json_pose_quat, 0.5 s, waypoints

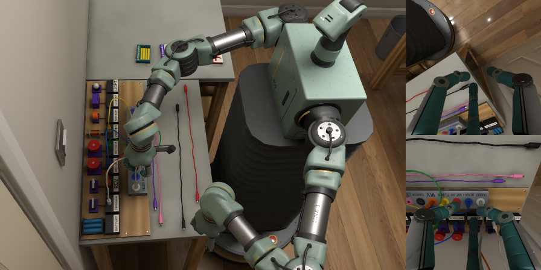R 526 132 124, 2 0 -100, 49 87 2, 29, tips 0 -37 147, 13 7 146, -13 8 147. L 333 346 91, 0 5 -100, 1 100 5, 30, tips 0 37 147, 13 -8 147, -14 -8 147. Base. Camera 534 718 1297, -16 -51 -85, -99 10 12
{"right": {"position": [0.526, 0.132, 0.124], "rotation": [0.011, 0.253, 0.967, 0.005], "gripper": 0.029, "thumb": [0.000, -0.037, 0.147], "index": [0.013, 0.007, 0.146], "middle": [-0.013, 0.008, 0.147]}, "left": {"position": [0.333, 0.346, 0.091], "rotation": [0.002, -0.003, -1.000, -0.023], "gripper": 0.030, "thumb": [0.000, 0.037, 0.147], "index": [0.013, -0.008, 0.147], "middle": [-0.014, -0.008, 0.147]}, "base": [0.000, 0.000, 0.000]}

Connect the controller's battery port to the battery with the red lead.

{"right": {"position": [0.430, 0.118, 0.136], "rotation": [0.010, 0.249, 0.968, 0.004], "index": [0.013, 0.008, 0.146]}, "left": {"position": [0.334, 0.345, 0.090], "gripper": 0.029}}
